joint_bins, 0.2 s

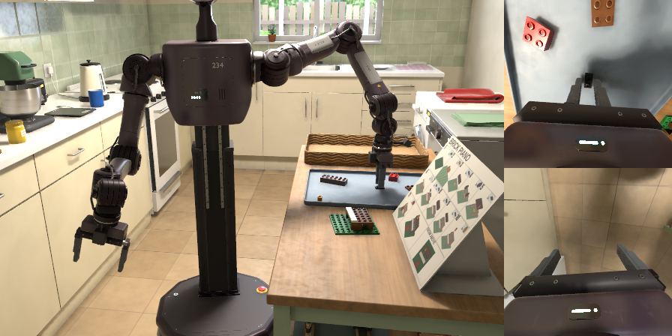R joints 17 11 -3 82 -22 -100 26, 528 -302 -16, -1 -27 -96, 8 96 -27, 110. L joints 49 121 -99 105 -41 8 -17, 137 598 28, 0 0 -100, 100 -6 0, 23. Torso joints 733. Base. Camera 1653 50 623, -94 6 -33, 6 100 -2

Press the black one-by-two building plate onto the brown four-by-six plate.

128 128 128 128 128 128 128 255 128 125 126 126 130 128 128 1 128 128 128 128
